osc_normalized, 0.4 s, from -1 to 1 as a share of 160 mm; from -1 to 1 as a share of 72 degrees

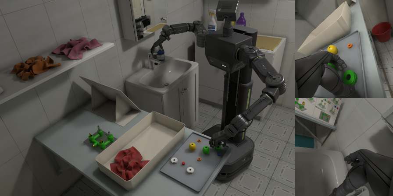R 273 -536 207, 0 0 -100, 90 -43 0, 81, tips 13 -10 103, 18 89 104, 3 90 105, -11 90 102, -24 88 86. L 552 419 30, 0 0 -100, -75 66 0, 45, tips 13 -10 105, 20 -68 105, 6 -68 105, -9 -34 55, -18 -32 50. Base. Camera 1315 1083 1038, -40 -73 -55, -83 54 -11

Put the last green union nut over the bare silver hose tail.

[0.000, 0.000, 0.000, 0.000, 0.000, 0.000, -1.00, 0.000, 0.000, 0.000, 0.000, 0.000, 0.000, 0.000, 0.000, 0.000, 0.000, 0.000, 0.000, 0.000, 0.000, 0.000, 0.000, 0.001, -0.049, 0.000, 0.000, 0.000, -0.12, 0.000, 0.000, 0.000, 0.000, 0.000, 0.000, 0.000, 0.000, 0.000, 0.000, 0.000, 0.000, 0.000, 0.000, 0.000, 0.000, 0.000, 0.000]
